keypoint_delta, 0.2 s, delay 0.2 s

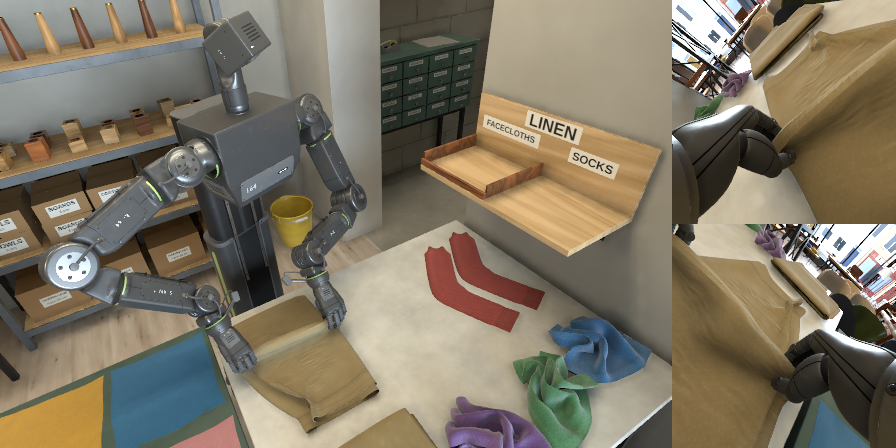R -293 873 633, 8 100 6, 68 -1 -73, 5, tips 14 33 103, 19 50 105, 4 50 104, -11 46 102, -23 46 92. L -88 875 749, 0 100 -1, -54 1 84, 5, tips 15 -36 102, 18 -53 105, 4 -54 105, -10 -50 102, -23 -51 92. Base. Camera 907, -4 58 81, 100 8 0

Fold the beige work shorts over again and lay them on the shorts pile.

R505447497504501488497499494t501515494i499488495m500496498r500500500l500500500 L500446497508501488502500497t500489496i499511497m500506498r500501500l500501500 B500500500
